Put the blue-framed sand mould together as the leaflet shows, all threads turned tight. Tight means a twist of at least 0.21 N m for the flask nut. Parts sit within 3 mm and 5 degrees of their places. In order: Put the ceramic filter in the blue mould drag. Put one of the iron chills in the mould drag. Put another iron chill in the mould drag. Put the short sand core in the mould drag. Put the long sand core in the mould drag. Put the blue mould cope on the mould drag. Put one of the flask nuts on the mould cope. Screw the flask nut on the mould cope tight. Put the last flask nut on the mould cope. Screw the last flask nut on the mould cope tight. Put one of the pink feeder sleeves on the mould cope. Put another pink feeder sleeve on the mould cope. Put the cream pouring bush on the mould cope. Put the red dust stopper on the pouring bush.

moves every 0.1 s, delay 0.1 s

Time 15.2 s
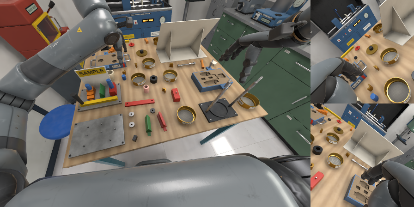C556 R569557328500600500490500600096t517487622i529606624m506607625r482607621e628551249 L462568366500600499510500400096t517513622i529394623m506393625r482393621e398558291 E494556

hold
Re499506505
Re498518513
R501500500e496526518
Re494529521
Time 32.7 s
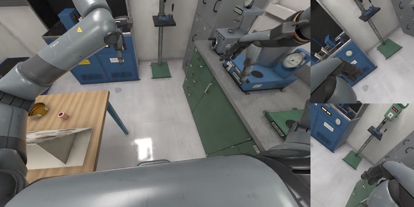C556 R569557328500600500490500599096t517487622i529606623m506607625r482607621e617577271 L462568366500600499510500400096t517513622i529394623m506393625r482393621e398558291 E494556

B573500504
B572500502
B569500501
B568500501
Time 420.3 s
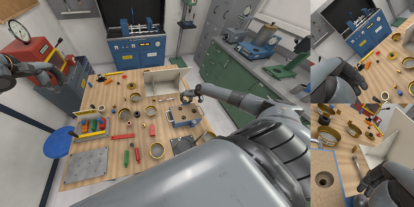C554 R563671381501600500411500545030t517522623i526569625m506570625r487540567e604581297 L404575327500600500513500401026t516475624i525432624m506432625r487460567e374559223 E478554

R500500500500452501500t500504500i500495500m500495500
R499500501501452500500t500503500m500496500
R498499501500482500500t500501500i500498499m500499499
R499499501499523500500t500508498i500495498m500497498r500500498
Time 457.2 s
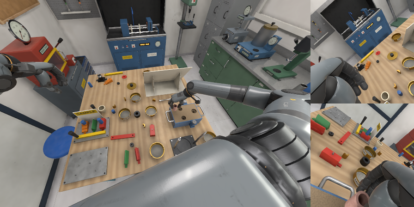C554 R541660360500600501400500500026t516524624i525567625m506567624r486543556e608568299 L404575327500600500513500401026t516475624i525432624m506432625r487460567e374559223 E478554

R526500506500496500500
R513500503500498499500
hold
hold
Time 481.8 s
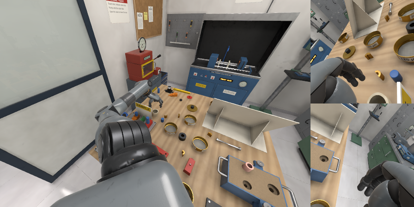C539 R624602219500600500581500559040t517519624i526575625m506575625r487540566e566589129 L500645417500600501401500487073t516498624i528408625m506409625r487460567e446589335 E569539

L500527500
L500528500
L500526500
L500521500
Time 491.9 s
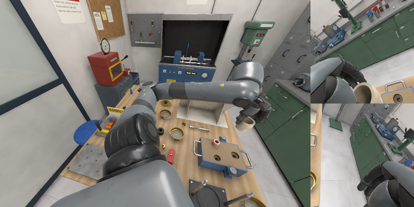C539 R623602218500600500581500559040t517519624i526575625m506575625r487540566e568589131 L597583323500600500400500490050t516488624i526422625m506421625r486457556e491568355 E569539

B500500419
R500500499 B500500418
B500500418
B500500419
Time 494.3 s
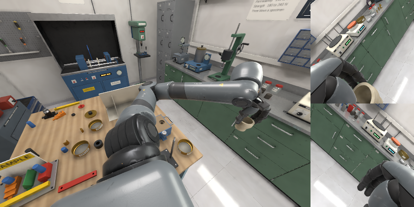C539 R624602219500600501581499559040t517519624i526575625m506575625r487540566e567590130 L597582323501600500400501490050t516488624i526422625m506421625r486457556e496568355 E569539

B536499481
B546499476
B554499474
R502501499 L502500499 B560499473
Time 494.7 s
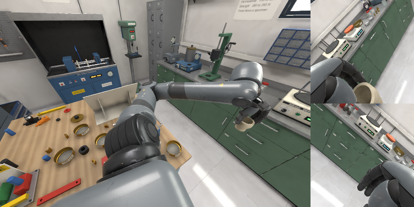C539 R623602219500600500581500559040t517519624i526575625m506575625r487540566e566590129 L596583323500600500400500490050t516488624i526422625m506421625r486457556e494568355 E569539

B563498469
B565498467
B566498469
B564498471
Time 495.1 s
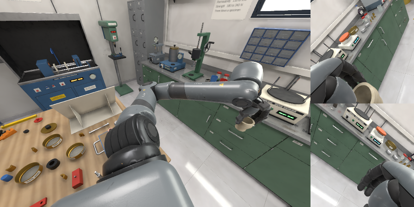C539 R623602218500600500581500559040t517519624i526575625m506575625r487540566e566590129 L596583323500600500400500490050t516488624i526422625m506421625r486457556e494568355 E569539

B560498472
B554498474
B546499480
B537499484
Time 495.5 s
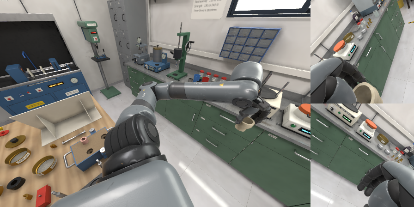C539 R623603218499600500581500559040t517519624i526575625m506575625r487540566e563589128 L596583323500600500400500490050t516488624i526422625m506421625r486457556e490568354 E569539

B527499488
R496498500 L496498500 B516500492
B506500499
B503500504
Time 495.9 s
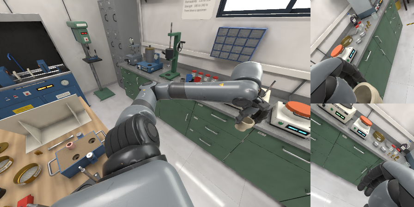C539 R623603219499600500581500559040t517519624i526575625m506575625r487540566e564589129 L596583323500600500400500490050t516488624i526422625m506421625r486457556e493568355 E569539

B505500509
B509500515
B513500520
B517500525
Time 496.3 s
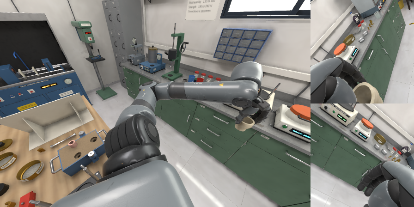C539 R624602219500600501581499559040t517519624i526575625m506575625r487540566e565590129 L597583323500600500400501490050t516488624i526422625m506421625r486457556e495568355 E569539

B521500531
B524500537
R499499501 L498499501 B527501542
B531501547
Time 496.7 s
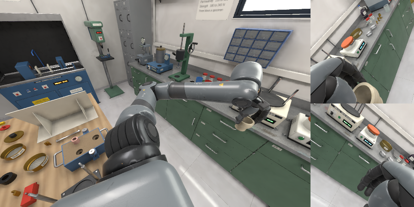C539 R623602219500600501581500559040t517519624i526575625m506575625r487540566e566590130 L596583323500600500400500490050t516488624i526422625m506421625r486457556e494568355 E569539

R501501502 B534501551
B537502555
B540502561
B542503564
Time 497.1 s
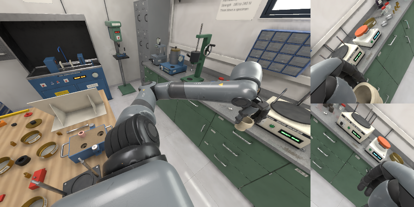C539 R623602219500600501581500559040t517519624i526575625m506575625r487540566e566590130 L596583323500600500400500490050t516488624i526422625m506421625r486457556e494568355 E569539

L499500502 B545503567
B547503570
B549504573
R500500501 B551504577
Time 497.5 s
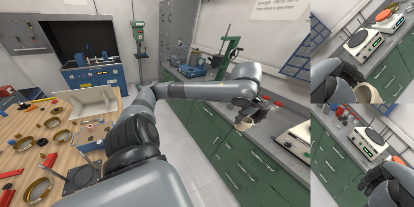C539 R623602219500600501581500559040t517519624i526575625m506575625r487540566e561590127 L596583323500600500400500490050t517488624i526422625m506421625r486457556e495568354 E569539

B553504578
R499499502 B555505578
B556505582
B557505582
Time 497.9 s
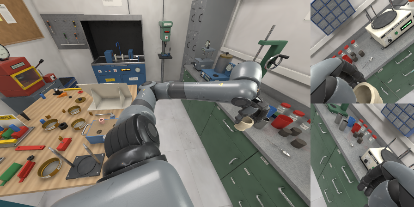C539 R623602219500600501581500559040t517519624i526575625m506575625r487540566e560590126 L596583324500600500400500490050t516488624i526422625m506421625r486457556e495568354 E569539

B558505581
B558505583
B559505585
B559505584
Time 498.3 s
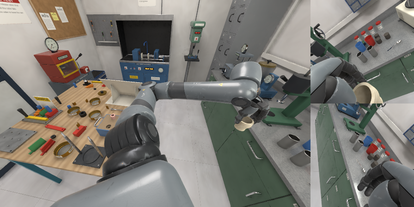C539 R623602219500600501581500559040t517519624i526575625m506575625r487540566e566590130 L596583324500600500400500490050t516488624i526422625m506421625r486457556e493568355 E569539

B559506585
B558506584
B558506582
B557505579
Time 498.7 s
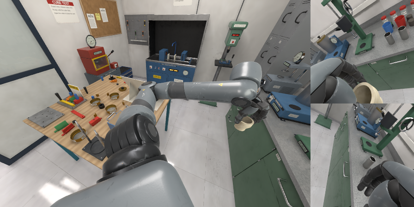C539 R623602219500600500581500559040t517519624i526575625m506575625r487540566e566590130 L596583323500600500400500490050t516488624i526422625m506421625r486457556e493568355 E569539

B556505579
B555505578
B553505576
B552505573
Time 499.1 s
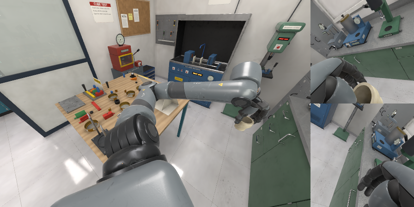C539 R623602219500600501581500559040t517519624i526575625m506575625r487540566e560590127 L596583323500600500400500490050t516488624i526422625m506421625r486457556e494568354 E569539

B550504570
B548504566
B545504563
Lt500486498m500507499 B543503559
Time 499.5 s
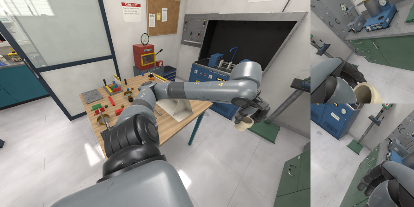C539 R623602219500600500581500559040t517519624i526575625m506575625r487540566e561590127 L596583323500600500400500490050t516488624i526422625m506421625r486457556e494568354 E569539

B540503553
B538503549
L499499499 B534502546
R499499499 B531502539
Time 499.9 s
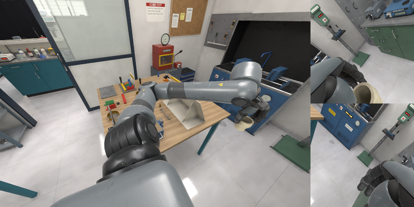C539 R623602219500600500581500559040t517519624i526575625m506575625r487540566e566589129 L596583323500600500400500490050t516488623i526422625m506421625r486457556e493568355 E569539

B528502535
L499499499 B525501531
R499500499 B522501524
B519501520
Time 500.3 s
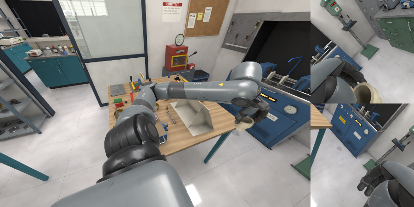C539 R623602219500600500581500559040t517519624i526575625m506575625r487540566e566589129 L596583323500600500400500490050t516488623i526422625m506421625r486457556e494568355 E569539

B514501516
R499499498 L499499498 B511501512
R498499498 Lt502486499 B507500509
B504500506
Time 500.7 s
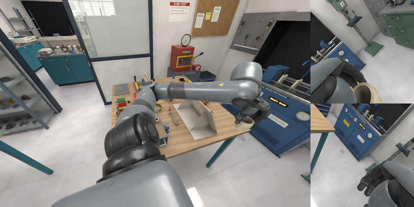C539 R623602218500600500581500559040t517519624i526575625m506575625r487540566e565589129 L596583323500600500400500490050t516488623i526422625m506421625r486457556e494568355 E569539

hold
hold
hold
hold
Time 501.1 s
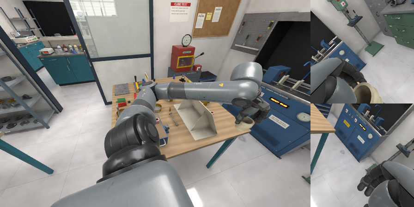C539 R623602219500600500581500559040t517519624i526575625m506575625r487540566e566590129 L596583323500600500400500490050t516488624i526422625m506421625r486457556e494568355 E569539

hold
hold
hold
hold
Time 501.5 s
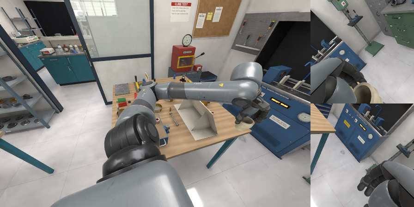C539 R623602219500600500581500559040t517519624i526575625m506575625r487540566e565590129 L596583323500600500400500490050t516488624i526422625m506421625r486457556e494568355 E569539

hold
B501500500
B506500502
B513500504
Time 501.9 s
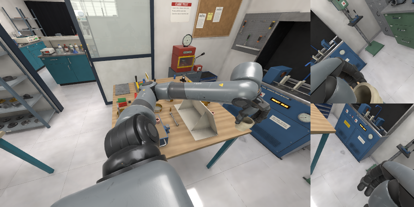C539 R624602219500600501581500559040t517519624i526575625m506575625r487540566e566590130 L596583323500600500400500490050t516488624i526422625m506421625r486457556e495568355 E569539

B520500505
B526500505
B533500506
B539500508
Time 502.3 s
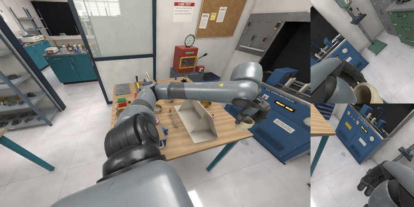C539 R623602219500600500581500559040t517519624i526575625m506575625r487540566e566590129 L596583323500600500400500490050t516488624i526422625m506421625r486457556e494568355 E569539

B544500510
B549500513
B554500516
B558500519
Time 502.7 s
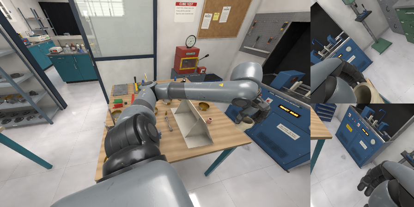C539 R624602219500600501581500559040t517519624i526575625m506575625r487540566e566590130 L596583323500600500400500490050t516488624i526422625m506421625r486457556e494568355 E569539

B562500521
B565501522
L500500501 B568501524
R500500501 B570501524
